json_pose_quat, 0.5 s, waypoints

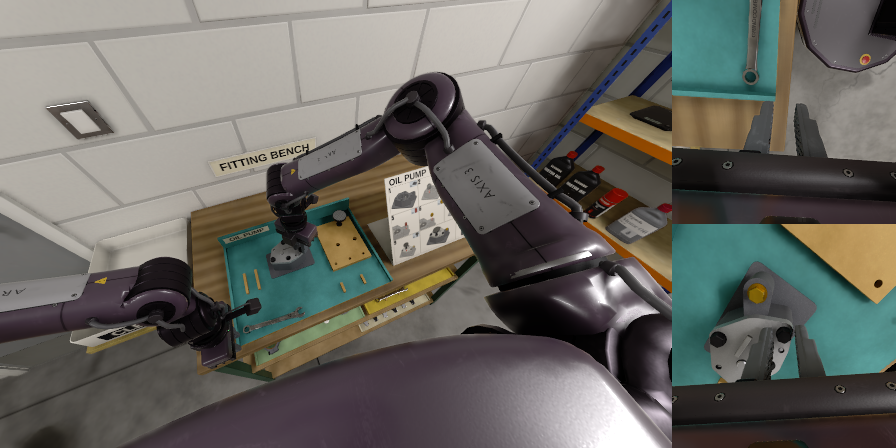R 511 -20 888, 0 0 -100, -69 -72 0, 20. L 292 180 897, 0 0 -100, -100 -9 0, 20. Base. Camera 128 -20 1489, 58 -18 -79, -29 -96 0
{"right": {"position": [0.511, -0.020, 0.888], "rotation": [0.001, -0.929, 0.371, 0.002], "gripper": 0.020}, "left": {"position": [0.292, 0.180, 0.897], "rotation": [0.001, 0.738, -0.675, 0.000], "gripper": 0.020}, "base": [0.000, 0.000, 0.000]}

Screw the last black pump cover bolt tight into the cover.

{"right": {"position": [0.511, -0.021, 0.889], "rotation": [0.001, -0.928, 0.372, 0.001], "gripper": 0.000}, "left": {"position": [0.292, 0.180, 0.898], "rotation": [-0.004, 0.739, -0.673, 0.002]}, "base": [-0.001, 0.001, 0.000]}
